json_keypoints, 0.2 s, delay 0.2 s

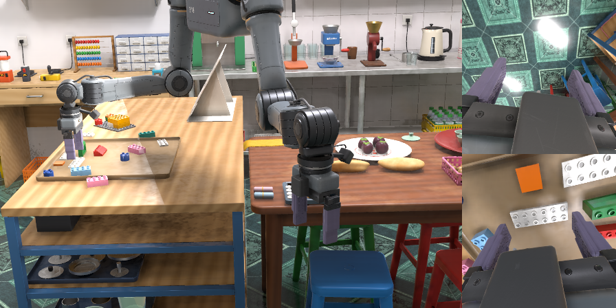R 426 -352 901, 0 -1 -100, -48 -88 0, 94. L 203 737 1000, 0 0 -100, 0 -100 0, 94. Base. Camera 852 1653 1527, -43 -85 -31, -89 46 -3
{"right": {"points": [425.7, -351.3, 1020.6, 453.5, -302.1, 900.4, 398.6, -402.0, 900.9]}, "left": {"points": [203.2, 736.7, 1119.5, 203.2, 679.7, 999.5, 203.2, 793.7, 999.5]}, "base": [0.0, 0.0, 0.000]}

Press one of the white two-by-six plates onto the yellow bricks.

{"right": {"points": [425.4, -352.2, 996.5, 453.7, -303.3, 876.3, 397.9, -402.7, 876.7]}}
